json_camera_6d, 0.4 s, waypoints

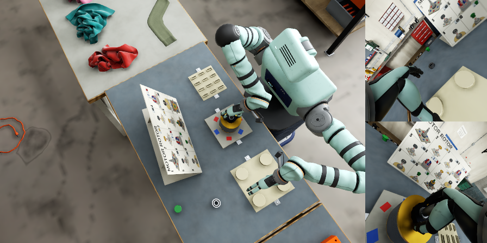R 229 -17 1226, 4 34 94, -100 3 3, 40, tips 10 11 104, 17 64 106, 3 64 105. L 336 271 1117, 4 34 94, 87 -48 14, 81, tips 13 23 96, 18 -101 97, 3 -102 98. Base. Camera 1279, -4 -34 -94
{"right": {"position": [0.229, -0.017, 1.226], "rotation": [0.018, 0.940, -0.342, -0.999, 0.029, 0.028], "gripper": 0.040, "thumb": [0.010, 0.011, 0.104], "index": [0.017, 0.064, 0.106], "middle": [0.003, 0.064, 0.105]}, "left": {"position": [0.336, 0.271, 1.117], "rotation": [-0.496, -0.810, 0.313, 0.868, -0.478, 0.137], "gripper": 0.081, "thumb": [0.013, 0.023, 0.096], "index": [0.018, -0.101, 0.097], "middle": [0.003, -0.102, 0.098]}, "base": [0.000, 0.000, 0.000]}

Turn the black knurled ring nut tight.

{"right": {"position": [0.230, -0.017, 1.224], "rotation": [0.005, 0.940, -0.340, -0.999, 0.018, 0.033], "gripper": 0.042, "thumb": [0.010, 0.010, 0.104], "index": [0.018, 0.065, 0.105], "middle": [0.003, 0.065, 0.105]}, "left": {"position": [0.309, 0.283, 1.116], "rotation": [-0.459, -0.830, 0.317, 0.887, -0.445, 0.121], "gripper": 0.081, "thumb": [0.012, 0.011, 0.103], "index": [0.018, -0.089, 0.104], "middle": [0.003, -0.086, 0.105]}, "base": [0.000, 0.000, 0.000]}
